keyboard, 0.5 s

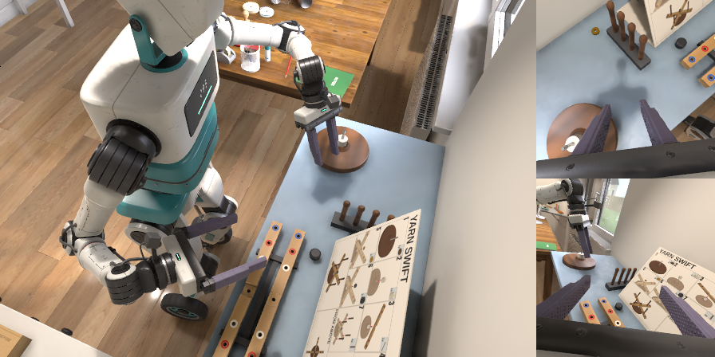R -43 761 379, 87 19 46, 49 -19 -85, 128. L 175 853 695, 25 91 -32, -79 0 -61, 53. Base. Camera 1810, 1 81 58, 100 -1 0

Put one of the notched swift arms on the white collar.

L> a65 f26 s84 i1 e18 j1 x3
